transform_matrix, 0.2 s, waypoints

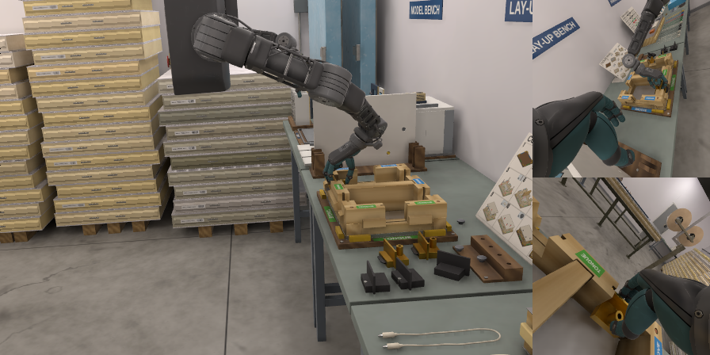R 434 -8 96, 0 20 -98, -100 7 1, 33, tips 16 23 124, 24 71 126, 6 71 125, -10 43 55. L 412 334 345, 0 0 -100, -64 77 0, 53, tips 15 -13 124, 23 -80 125, 6 -81 126, -10 -40 66. Base. Camera -64 -1671 657, 14 94 -30, 98 -16 -6
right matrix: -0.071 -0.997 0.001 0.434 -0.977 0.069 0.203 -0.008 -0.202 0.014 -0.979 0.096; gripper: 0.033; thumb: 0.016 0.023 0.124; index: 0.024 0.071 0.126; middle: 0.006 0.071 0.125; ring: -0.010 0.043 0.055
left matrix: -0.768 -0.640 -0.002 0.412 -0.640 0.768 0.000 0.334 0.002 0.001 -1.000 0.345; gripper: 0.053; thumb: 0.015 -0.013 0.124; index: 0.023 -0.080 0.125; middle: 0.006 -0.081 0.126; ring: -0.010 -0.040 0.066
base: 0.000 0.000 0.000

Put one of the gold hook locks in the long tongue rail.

right matrix: -0.070 -0.998 0.001 0.434 -0.977 0.069 0.202 -0.008 -0.202 0.013 -0.979 0.096; gripper: 0.038; thumb: 0.016 0.020 0.124; index: 0.024 0.075 0.126; middle: 0.007 0.074 0.125; ring: -0.010 0.042 0.056
left gripper: 0.052; thumb: 0.015 -0.012 0.124; middle: 0.006 -0.080 0.126
